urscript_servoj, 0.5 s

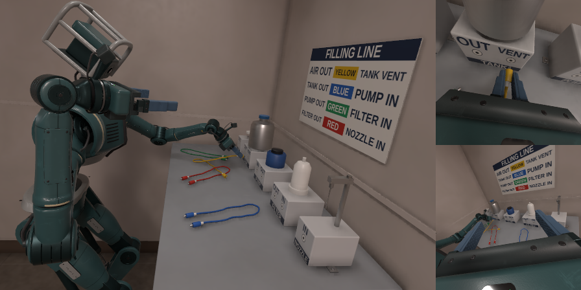R joints 20 55 61 126 -69 89 7, 300 -363 405, 80 60 -7, 59 -80 -8, 110. L joints 49 34 -34 85 -150 67 27, 675 277 64, 75 0 -67, 0 -100 0, 14. Torso joints 353. Base. Camera 351 -995 495, 15 95 -29, 99 -13 10
servoj([0.3546, 0.9637, 1.0693, 2.2036, -1.2060, 1.5552, 0.1192]) # right
rq_move(0) # right
servoj([0.8476, 0.5874, -0.6013, 1.4822, -2.6191, 1.1777, 0.4709]) # left
rq_move(222) # left
set_torso([0.353])
set_base([0.000, 0.000, 0.0000])

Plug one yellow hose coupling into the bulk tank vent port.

servoj([0.8911, 0.5488, -0.6112, 1.3839, -2.6124, 1.1430, 0.4383]) # left
rq_move(254) # left
set_base([0.000, 0.000, 0.0001])
